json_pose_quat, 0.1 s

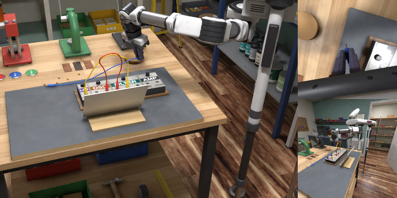R 634 175 107, -12 -26 -96, -92 40 1, 10. Base. Camera 131 1635 909, 25 -80 -55, -95 -31 2
{"arm": {"position": [0.634, 0.175, 0.107], "rotation": [0.123, 0.544, -0.827, 0.075], "gripper": 0.010}, "base": [0.000, 0.000, 0.000]}

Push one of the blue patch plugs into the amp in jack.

{"arm": {"position": [0.622, 0.197, 0.112], "rotation": [0.035, 0.631, -0.775, 0.023], "gripper": 0.001}}
